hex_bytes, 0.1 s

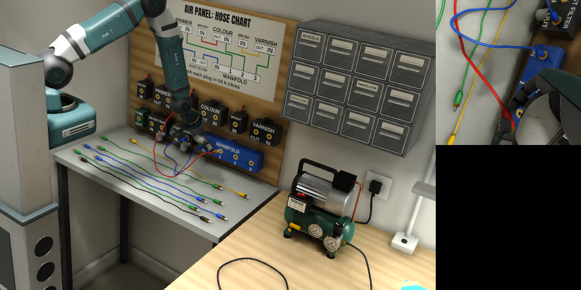R 61 764 1509, 70 65 -29, -5 45 89, 3, tips 18 34 106, 19 58 108, 7 45 63. Camera 897, 4 43 90, 100 -10 0

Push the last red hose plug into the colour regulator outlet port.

7BD85C7207C67816BDFFF800800800800800800800800800
